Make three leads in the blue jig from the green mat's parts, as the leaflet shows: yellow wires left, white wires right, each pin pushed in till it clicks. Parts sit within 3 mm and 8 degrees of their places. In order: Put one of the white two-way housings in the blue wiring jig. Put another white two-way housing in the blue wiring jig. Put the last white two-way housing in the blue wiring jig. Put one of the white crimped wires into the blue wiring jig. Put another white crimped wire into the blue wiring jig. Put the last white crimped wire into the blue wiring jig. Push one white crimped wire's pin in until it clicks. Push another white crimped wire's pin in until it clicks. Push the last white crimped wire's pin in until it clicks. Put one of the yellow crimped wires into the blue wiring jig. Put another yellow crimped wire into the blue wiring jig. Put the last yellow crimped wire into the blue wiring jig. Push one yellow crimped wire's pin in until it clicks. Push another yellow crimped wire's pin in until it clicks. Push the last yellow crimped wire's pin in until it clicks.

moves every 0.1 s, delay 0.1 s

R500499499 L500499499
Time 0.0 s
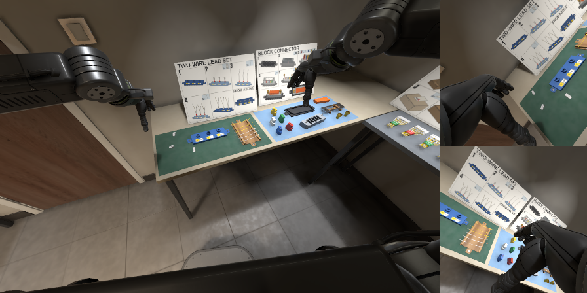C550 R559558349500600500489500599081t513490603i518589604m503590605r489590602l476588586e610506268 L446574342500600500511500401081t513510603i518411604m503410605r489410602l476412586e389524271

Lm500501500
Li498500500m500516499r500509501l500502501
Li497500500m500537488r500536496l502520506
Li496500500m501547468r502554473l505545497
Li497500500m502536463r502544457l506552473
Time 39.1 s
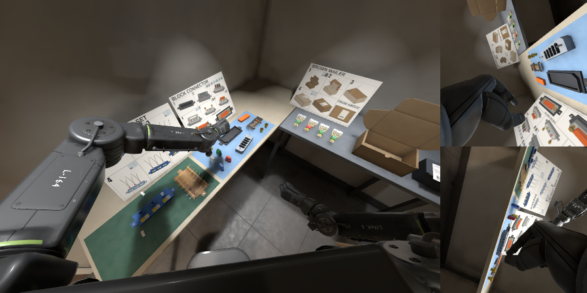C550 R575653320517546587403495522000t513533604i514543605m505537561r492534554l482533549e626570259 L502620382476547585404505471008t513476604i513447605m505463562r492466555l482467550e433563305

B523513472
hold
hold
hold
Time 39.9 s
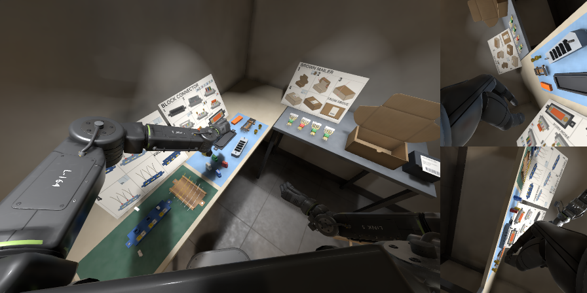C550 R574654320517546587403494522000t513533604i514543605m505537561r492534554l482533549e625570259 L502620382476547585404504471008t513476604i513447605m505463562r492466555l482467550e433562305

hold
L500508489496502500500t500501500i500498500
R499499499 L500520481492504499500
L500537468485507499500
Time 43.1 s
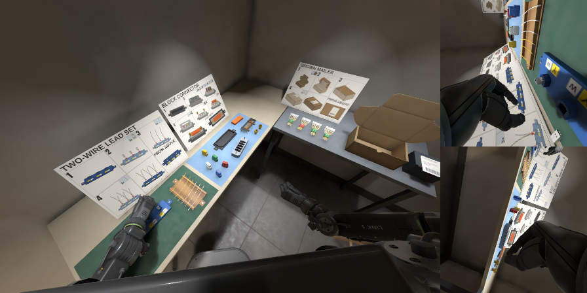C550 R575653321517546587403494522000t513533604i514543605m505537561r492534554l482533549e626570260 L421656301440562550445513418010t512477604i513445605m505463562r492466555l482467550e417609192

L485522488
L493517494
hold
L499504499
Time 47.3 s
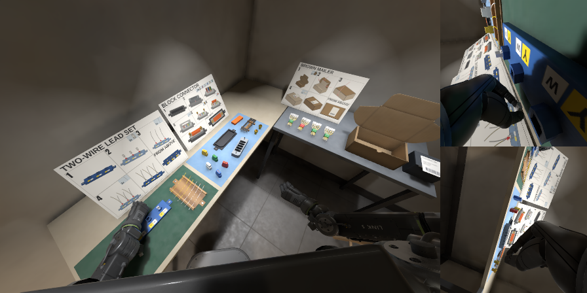C550 R575653321517546587403494522000t513533604i514543605m505537561r492534554l482533549e626570260 L410668301432561541449502414002t512472604i513451605m505463561r492466554l482467549e418612195

L511486493
L507491495t500498500
hold
hold
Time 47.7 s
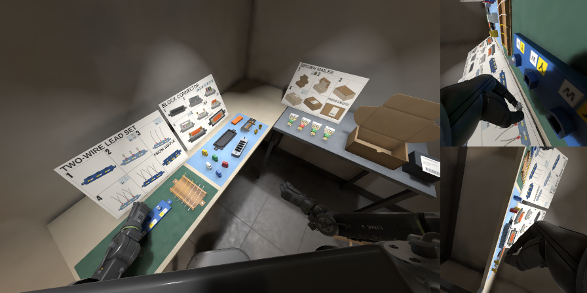C550 R574653321517546587403494522000t513533604i514543605m505537561r492534554l482533549e626570260 L413663299432561542448502414002t513472604i513451605m505463561r492466554l482467549e417610192

hold
hold
L509496506502503496500
L520491513504506491500
L536484524507511483500
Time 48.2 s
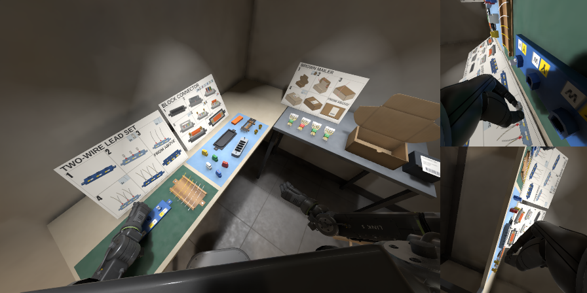C550 R574653321517546587403494522000t513533604i514543605m505537561r492534554l482533549e626570260 L414663299433561542448502415002t513472605i513451605m505463561r492466554l482467549e417610192

L548479531509516477500
L557477532508519473500
L560475529507522470500
L560476523503523469500
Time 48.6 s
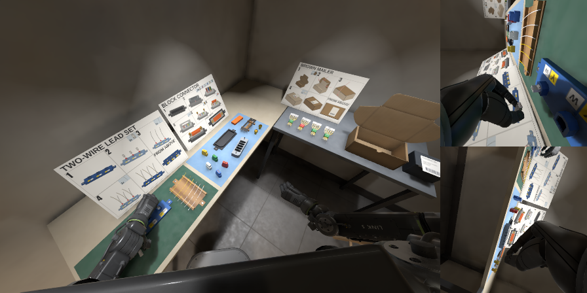C550 R574653321517546587403494522000t513533604i514543605m505537561r492534554l482533549e626570260 L427658307453569555439520423002t513472605i513451605m505463561r492466554l482467549e412610198

L556478516500524468500
L550482508495524469500
L544485501491525470500
L534490493487524472500
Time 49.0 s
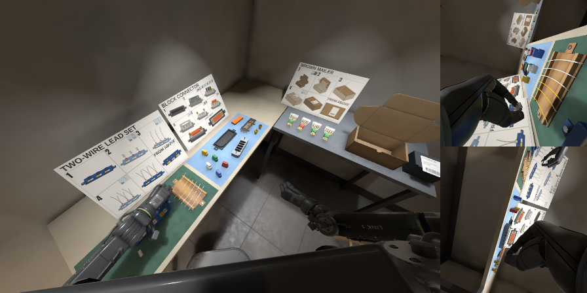C550 R574653321517546587403494522000t513533604i514543605m505537561r492534554l482533549e626570260 L449651314496578563433545441002t513472605i513451605m505463561r492466554l482467549e396605214

L525494487482523473500
L512499480478522476500
L500502476474520478500
L485506473471517481500
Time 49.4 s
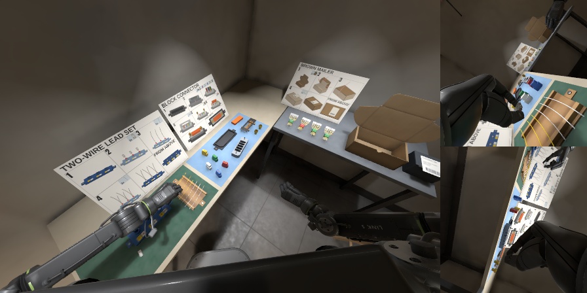C550 R575653320517546587403494522000t513533604i514543605m505537561r492534554l482533549e626570259 L460649310533583545433554449002t513472605i513451605m505463561r492466554l482467549e383591232

L473508471467514484500
L462510469465512487500
L454511468463510489500
L447511467461507491500
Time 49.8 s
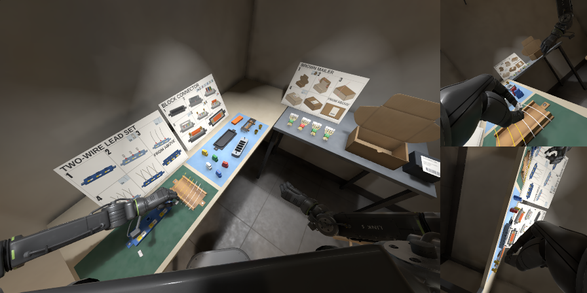C550 R575653320517546587403494522000t513533604i514543605m505537561r492534554l482533549e626570259 L455651302550585516434550444002t513472605i513451605m505463561r492466554l482467549e378579242

L443510468460504493500
L439509468460501495500
L437508469460499496500
L438507471462497497500
